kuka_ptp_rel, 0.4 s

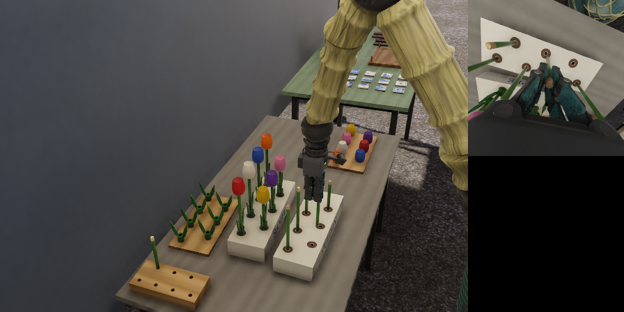R joints 152 10 -47 133 35 -25 -55, 395 -556 185, 0 0 -100, 41 91 0, 8. Torso joints 617. Base. Camera 619 574 1043, 1 -85 -53, -100 3 -5

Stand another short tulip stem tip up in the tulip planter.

PTP_REL {A1 0.30, A2 1.03, A3 -0.52, A4 0.37, A5 -0.33, A6 0.92, A7 -0.72}
GRIP(0.0)
